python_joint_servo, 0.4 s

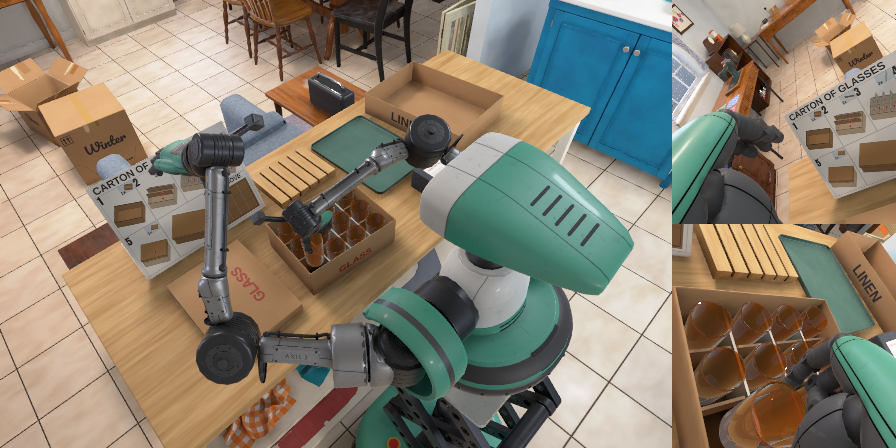R joints 117 -9 -100 80 87 -107 134, 439 106 173, -1 -1 -100, 64 -77 0, 32, tips 15 14 124, 15 78 126, 6 45 63, -10 43 56, -22 42 51. L joints 99 51 -37 98 55 -107 35, 525 308 455, 27 4 -96, -95 -17 -27, 96, tips 15 12 123, 21 -106 124, 4 -106 125, -13 -107 122, -28 -104 102. Torso joints 256. Base. Camera -149 498 1029, 51 -41 -75, -67 -74 -5
right.servo_j([2.042, -0.160, -1.752, 1.401, 1.514, -1.875, 2.331])
right.gripper.move(0.032)
right.move_thumb(0.015, 0.014, 0.124)
right.move_index(0.015, 0.078, 0.126)
right.move_middle(0.006, 0.045, 0.063)
right.move_ring(-0.010, 0.043, 0.056)
right.move_little(-0.022, 0.042, 0.051)
left.servo_j([1.722, 0.885, -0.649, 1.716, 0.957, -1.862, 0.605])
left.gripper.move(0.096)
left.move_thumb(0.015, 0.012, 0.123)
left.move_index(0.021, -0.106, 0.124)
left.move_middle(0.004, -0.106, 0.125)
left.move_ring(-0.013, -0.107, 0.122)
left.move_little(-0.028, -0.104, 0.102)
torso.move(0.256)
base.move(0.000, 0.000, 0.000)

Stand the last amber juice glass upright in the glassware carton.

right.servo_j([1.798, -0.154, -1.730, 1.418, 1.285, -1.904, 2.382])
right.gripper.move(0.017)
right.move_thumb(0.016, 0.030, 0.122)
right.move_index(0.017, 0.062, 0.123)
right.move_little(-0.021, 0.042, 0.051)
left.servo_j([1.719, 0.888, -0.650, 1.719, 0.958, -1.860, 0.607])
torso.move(0.258)
